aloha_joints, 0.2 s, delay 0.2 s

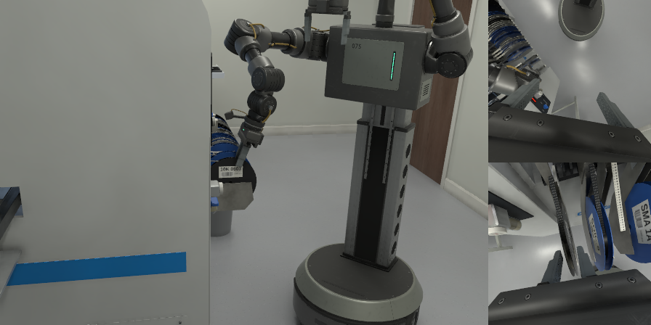R joints 100 19 -123 92 -70 -9 28, 596 -250 874, 24 -24 -94, -71 -70 0, 28. L joints 158 -12 -134 81 -28 73 -160, 456 -38 1276, 0 0 -100, 0 100 0, 110. Torso joints 722. Camera 1847 614 1416, -78 -53 -34, -57 82 3
[2.752, -0.212, -2.344, 1.413, -0.487, 1.275, -2.799, 1.00, 1.747, 0.337, -2.142, 1.609, -1.216, -0.161, 0.481, 0.26, 0.722]

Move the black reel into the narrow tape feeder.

[2.752, -0.212, -2.344, 1.413, -0.487, 1.276, -2.799, 1.00, 1.717, 0.337, -2.153, 1.579, -1.193, -0.185, 0.460, 0.15, 0.722]
